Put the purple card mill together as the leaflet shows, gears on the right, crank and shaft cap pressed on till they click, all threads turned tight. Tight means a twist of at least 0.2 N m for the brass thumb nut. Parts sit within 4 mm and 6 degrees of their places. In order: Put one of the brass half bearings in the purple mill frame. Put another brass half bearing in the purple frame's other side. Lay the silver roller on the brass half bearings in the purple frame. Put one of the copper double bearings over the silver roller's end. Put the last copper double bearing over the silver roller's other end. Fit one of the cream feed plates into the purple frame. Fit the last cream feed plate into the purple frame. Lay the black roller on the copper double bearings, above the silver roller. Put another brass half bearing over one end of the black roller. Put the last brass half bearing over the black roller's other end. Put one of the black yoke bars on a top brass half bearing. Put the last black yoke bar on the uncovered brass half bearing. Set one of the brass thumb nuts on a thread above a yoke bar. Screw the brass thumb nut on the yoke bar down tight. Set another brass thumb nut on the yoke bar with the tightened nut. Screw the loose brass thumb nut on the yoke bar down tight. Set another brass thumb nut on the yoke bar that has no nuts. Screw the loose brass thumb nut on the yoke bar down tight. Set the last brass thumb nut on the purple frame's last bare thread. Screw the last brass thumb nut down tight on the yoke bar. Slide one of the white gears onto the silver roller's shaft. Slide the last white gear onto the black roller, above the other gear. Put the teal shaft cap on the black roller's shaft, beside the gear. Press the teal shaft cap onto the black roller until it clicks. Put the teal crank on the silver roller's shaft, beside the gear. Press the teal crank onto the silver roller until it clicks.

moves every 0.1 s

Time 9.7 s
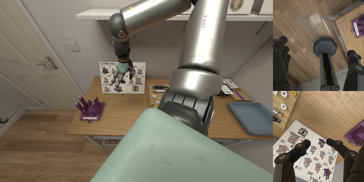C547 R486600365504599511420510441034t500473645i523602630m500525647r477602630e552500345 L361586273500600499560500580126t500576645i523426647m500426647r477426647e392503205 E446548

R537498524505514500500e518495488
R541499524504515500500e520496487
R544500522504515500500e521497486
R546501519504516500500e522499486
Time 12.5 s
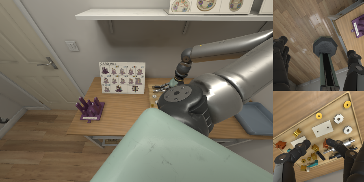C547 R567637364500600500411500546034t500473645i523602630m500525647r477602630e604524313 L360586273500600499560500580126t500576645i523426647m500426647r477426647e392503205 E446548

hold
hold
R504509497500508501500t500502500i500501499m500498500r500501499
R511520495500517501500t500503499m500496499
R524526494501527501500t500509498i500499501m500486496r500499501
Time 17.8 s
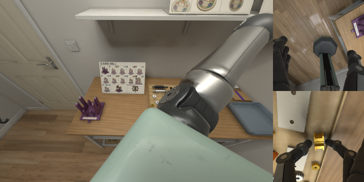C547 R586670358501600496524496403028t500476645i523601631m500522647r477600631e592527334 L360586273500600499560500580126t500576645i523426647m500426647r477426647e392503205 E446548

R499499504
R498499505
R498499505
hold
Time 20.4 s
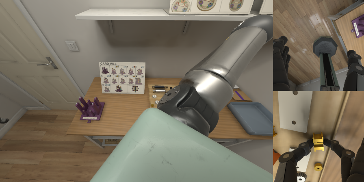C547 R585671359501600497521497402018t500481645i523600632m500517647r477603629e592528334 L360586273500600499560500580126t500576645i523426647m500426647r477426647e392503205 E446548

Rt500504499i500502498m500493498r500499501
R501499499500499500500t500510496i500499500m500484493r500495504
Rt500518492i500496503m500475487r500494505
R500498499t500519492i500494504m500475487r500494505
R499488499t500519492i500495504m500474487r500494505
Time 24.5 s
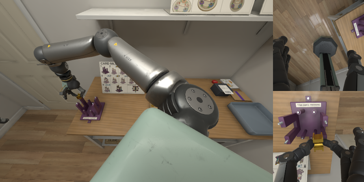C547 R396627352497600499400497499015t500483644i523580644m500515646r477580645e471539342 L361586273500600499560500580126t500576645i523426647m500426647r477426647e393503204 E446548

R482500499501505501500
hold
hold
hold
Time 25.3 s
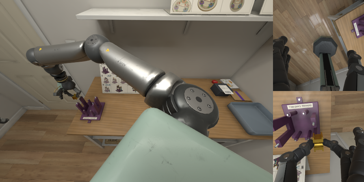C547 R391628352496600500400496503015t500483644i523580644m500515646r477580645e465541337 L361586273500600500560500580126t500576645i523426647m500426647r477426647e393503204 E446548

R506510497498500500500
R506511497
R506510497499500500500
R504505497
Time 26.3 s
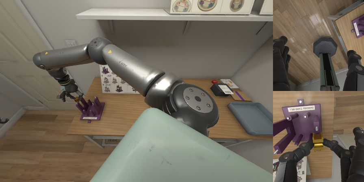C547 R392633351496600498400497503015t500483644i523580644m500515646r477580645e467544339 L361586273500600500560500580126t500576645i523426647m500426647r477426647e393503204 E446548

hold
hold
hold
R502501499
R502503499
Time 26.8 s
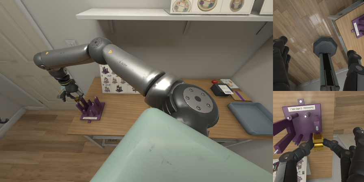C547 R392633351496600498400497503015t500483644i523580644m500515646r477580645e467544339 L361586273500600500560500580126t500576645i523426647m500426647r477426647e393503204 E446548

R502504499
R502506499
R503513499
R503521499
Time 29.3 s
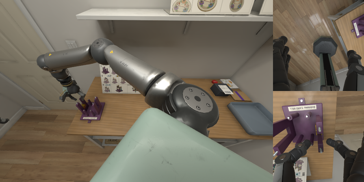C547 R394633351496600498400496502034t500473645i523597634m500525647r477596635e468545341 L361586273500600500560500580126t500576645i523426647m500426647r477426647e393503204 E446548

R534470506500499500500i500506495r500507494e530474523
R554486510i500504497e546476533
R565496512499498500500e554485535
R566502510499498500500i500501499r500502498
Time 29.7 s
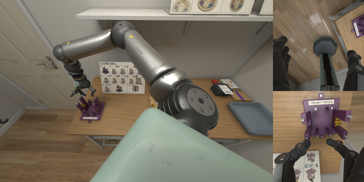C547 R417628355496600498400496500034t500473645i523603629m500525647r477601630e488535354 L361586273500600500560500580126t500576645i523426647m500426647r477426647e393503204 E446548

R565508507500498499500
R562514504500498499500
R561518502i500502498
R560520502500498500500e552510513
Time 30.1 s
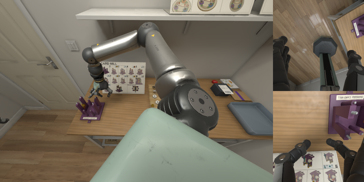C547 R444635357497600498400496498034t500473645i523600631m500525647r477603629e513538364 L361586273500600499560500580126t500576645i523426647m500426647r477426647e393503204 E446548

R561522502
R561522501500498500500
R560522501500498499500
R560521502
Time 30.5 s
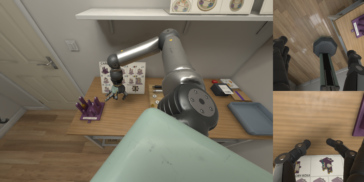C547 R470645358496600498400496494034t500473645i523601631m500525647r477603629e537544367 L361586273500600499560500580126t500576645i523426647m500426647r477426647e392503204 E446548

R560520502500498499500
R561520502
R561518504501498500500
R561515507501498500500
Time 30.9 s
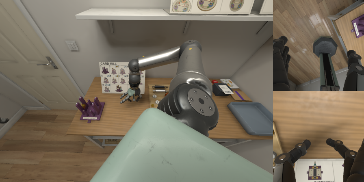C547 R497653360496600499400496491034t500473645i523601631m500525647r477603629e564554360 L361586273500600499560500580126t500576645i523426647m500426647r477426647e392503204 E446548

R561511510
R562508513500498499500e552514467
R562504516e545507465
R562501518501498499500e538500466
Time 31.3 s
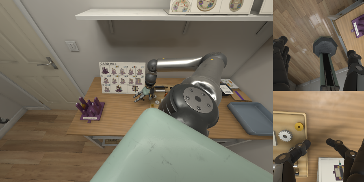C547 R523657367496600498401496489034t500473645i523601631m500525647r477603629e588561345 L361586273500600500560500580126t500576645i523426647m500426647r477426647e392503205 E446548

R560499520501498499500e531495469
R561498521501498499500e525488473
R561499520501498499500e520490475
R560499520e516495478
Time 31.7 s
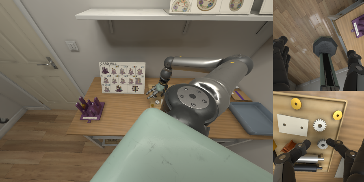C547 R550657376497600498401496486034t500473645i523601631m500525647r477603629e600557331 L360586273500600499560500580126t500576645i523426647m500426647r477426647e392504205 E446548

R560499520501498500500e514497482
R560499519e510496485
R559498519500498499500e506496493
R557498519e503496498
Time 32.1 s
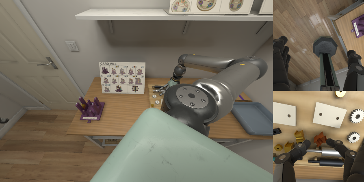C547 R576657385496600498402496483034t500473645i523601631m500525647r477603629e605555324 L360586273500600500560500580126t500576645i523426647m500426647r477426647e391503205 E446548

R546499515501499499500
R531499510501499499500
R516499504
R505499500
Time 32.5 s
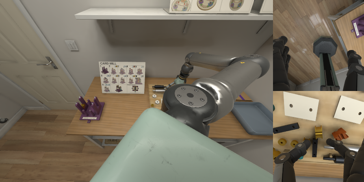C547 R587656389497600499402496482034t500473645i523601631m500525647r477603629e605553324 L360585273500600499560500580126t500576645i523426647m500426647r477426647e392503205 E446548

hold
hold
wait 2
R499499498
R498499498
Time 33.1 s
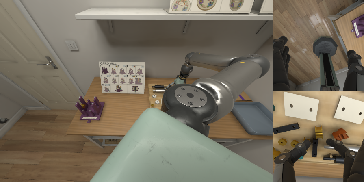C547 R587656389497600499402497482034t500473645i523601631m500525647r477603629e605553324 L360585273500600499560500580126t500576645i523426647m500426647r477426647e392503205 E446548

hold
hold
hold
R499508499
R498516499500499501500
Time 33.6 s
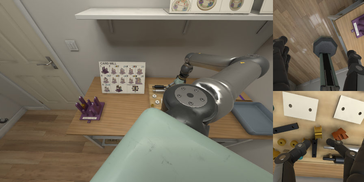C547 R587658389497600499402497482034t500473645i523601631m500525647r477603629e604554325 L360585273500600499560500580126t500576645i523426647m500426647r477426647e392503205 E446548

R498518498
R499516498
R499514499501500500500
R500512499
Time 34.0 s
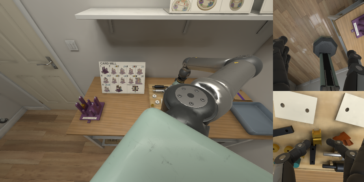C547 R586666389496600499402496481034t500473645i523601631m500525647r477603629e603555327 L360585273500600499560500580126t500576645i523426647m500426647r477426647e392503205 E446548

R501511498
R501510498e498507504
R500506499
hold
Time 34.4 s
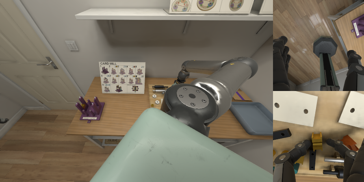C547 R586671389496600499402496481034t500473645i523601631m500525647r477603629e602558328 L360586273500600499560500580126t500576645i523426647m500426647r477426647e392503205 E446548

hold
hold
Rt500503500i500502498m500496500
Rt500505500m500495500
Rm500495500
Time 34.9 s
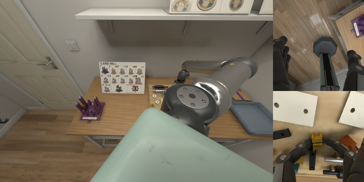C547 R586670389496600499402496481028t500476645i523600631m500522647r477603629e602558328 L360586273500600499560500580126t500576645i523426647m500426647r477426647e392503205 E446548

Rt500505500m500495500
Rt500505500m500495500
Rt500505500m500495500
Rt500499500m500495500
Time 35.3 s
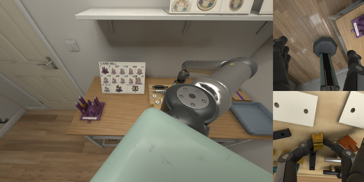C547 R586670389496600499402496481019t500479645i523600632m500516647r477603629e602558328 L360586273500600499560500580126t500576645i523426647m500426647r477426647e392503205 E446548

Rt500498500m500495500
Rt500506498i500502498m500490496r500498502
Rt500515495i500499501m500482492r500495504
Rt500521492i500495504m500476487r500494505
Ri500493505r500494505
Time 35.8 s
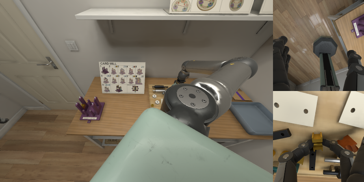C547 R586671389496600499402496481015t500481645i523597634m500514646r477598633e602558328 L360586273500600499560500580126t500576645i523426647m500426647r477426647e392503205 E446548

Rt500519492i500493505m500475487r500494505
R500497499i500493505r500494505
R500487499i500493504r500493505
R498477496500499500500i500493504r500493504
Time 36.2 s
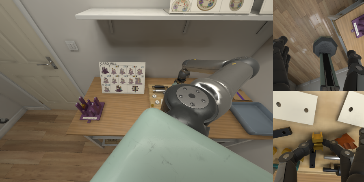C547 R586667389496600499402496481015t500482645i523588640m500514646r477591638e603557327 L360586273500600499560500580126t500576645i523426647m500426647r477426647e392503205 E446548

R487477487500493500500i500495503r500494504
R475482477500486500500i500494503r500493504
R464488468500479500500i500494503r500493504e507496488
R456494461500475500500i500496502r500496502e506498490
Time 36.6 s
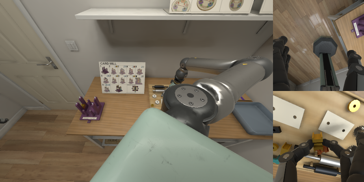C547 R574661378497600499410497457015t500482645i523581644m500514646r477583643e606554322 L360586273500600499560500580126t500576645i523426647m500426647r477426647e392503205 E446548

R454496460500474500500i500496502r500497501e502497496
R454496459499473500500r500497501e499497502
R454496459499473500500e496500507
R454496459499473500500r500497501
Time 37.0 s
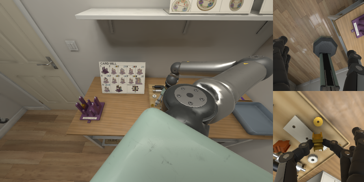C547 R553659361498600498434497425015t500482645i523578645m500514646r477580644e606553321 L360586273500600499560500580126t500576645i523426647m500426647r477426647e392503205 E446548

R454496459500474500500
R453496460500474501500
R449494463499472501500e477508535
R447492469499472500500e467512543
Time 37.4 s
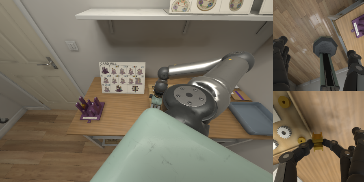C547 R532658345499600497471497404015t500482645i523578645m500514646r477578645e600554333 L360586273500600499560500580126t500576645i523426647m500426647r477426647e392503205 E446548

R445489478500471500500
R443487485500471500500
R441485493499471500500
R441483499499472500500
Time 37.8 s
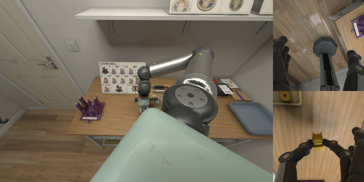C547 R507652340501600497515496401015t500482645i523578645m500514646r477578645e577558353 L361586273500600499560500580126t500576645i523426647m500426647r477426647e392503205 E446548

R442481504500473501500
R442481507500473501500e438496526
R442481507500473500500e436486521
R442481507500474500500e435474514
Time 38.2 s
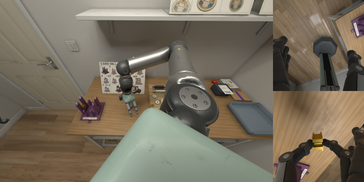C547 R482645344502600497553496415015t500482645i523578645m500514646r477578645e550556365 L361586273500600499560500580126t500576645i523426647m500426647r477426647e392504204 E446548

R442481508500474501500e435465506
R443481509501473501500e439462500
R444480509501473500500e441468495
R444480508500473500500e443476491
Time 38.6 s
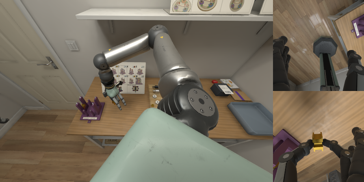C547 R457636348504600498583496444015t500482645i523578645m500514646r477578645e524540366 L361586273500600499560500580126t500576645i523426647m500426647r477426647e392503204 E446548

R443481507500473501500e443474485
R443481507501474501500e444477481
R444482505501474501500e446485479
R447486501500475501500
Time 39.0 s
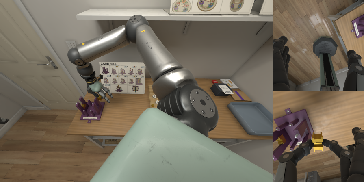C547 R431629351504600499598496480015t500482645i523578645m500514646r477578645e501531359 L361586273500600499560500580126t500576645i523426647m500426647r477426647e393503204 E446548

R458490497501480501500
R472495493501486500500
R486497494500493500500
R497498498500498501500
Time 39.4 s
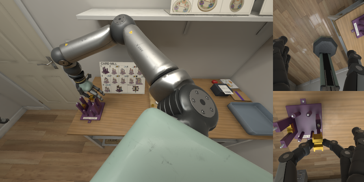C547 R421627350504600500600496498015t500482645i523578645m500514646r477578645e488530353 L361586273500600500560500580126t500576645i523426647m500426647r477426647e393503204 E446548

hold
hold
hold
hold
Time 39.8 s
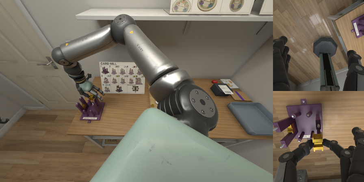C547 R421627350503600500600497498015t500482645i523578645m500514646r477578645e488530353 L361586273500600500560500580126t500576645i523426647m500426647r477426647e392503204 E446548

R502505499
R503512499500500499500
R504514498
R503512498
